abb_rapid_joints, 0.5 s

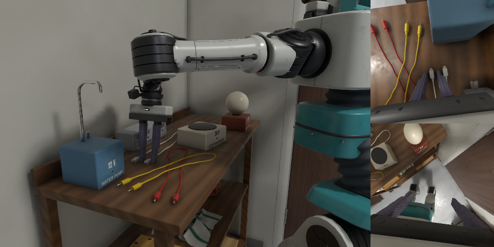R joints 144 36 -96 112 -39 98 -102, 279 -122 336, 0 0 -100, 0 -100 0, 128. L joints 122 92 -132 109 81 -90 154, 313 512 14, -13 13 -98, 69 72 0, 30. Torso joints 303. Base. Camera -451 692 314, 90 -36 -24, -37 -93 0
T_ROB_R: MoveAbsJ [144.2,36.1,-95.6,112.5,-39.3,97.8,-102.1], vmax, fine, tool0;
T_ROB_R: g_MoveTo 128.0;
T_ROB_L: MoveAbsJ [121.8,92.4,-131.8,109.4,80.9,-90.4,154.2], vmax, fine, tool0;
T_ROB_L: g_MoveTo 30.1;
Set_torso [302.6];
Set_base [0.0,0.0,0.0];

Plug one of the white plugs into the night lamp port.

T_ROB_L: MoveAbsJ [121.9,92.5,-131.6,109.7,80.9,-90.7,154.3], vmax, fine, tool0;
T_ROB_L: g_MoveTo 0.1;
Set_base [-0.1,0.0,0.0];
